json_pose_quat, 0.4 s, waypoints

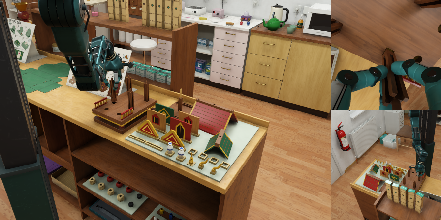R 306 429 1013, -3 -2 -100, -86 -50 4, 11, tips 0 -6 151, 15 9 152, -15 9 152. Base. Camera 5 -866 1627, 36 79 -50, 91 -40 2
{"arm": {"position": [0.306, 0.429, 1.013], "rotation": [0.016, 0.867, -0.499, -0.008], "gripper": 0.011, "thumb": [0.000, -0.006, 0.151], "index": [0.015, 0.009, 0.152], "middle": [-0.015, 0.009, 0.152]}, "base": [0.000, 0.000, 0.000]}

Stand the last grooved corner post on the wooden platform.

{"arm": {"position": [0.307, 0.429, 1.010], "rotation": [0.020, 0.868, -0.495, -0.012], "gripper": 0.000, "thumb": [0.000, 0.000, 0.148], "index": [0.003, 0.002, 0.145], "middle": [-0.002, 0.001, 0.145]}}
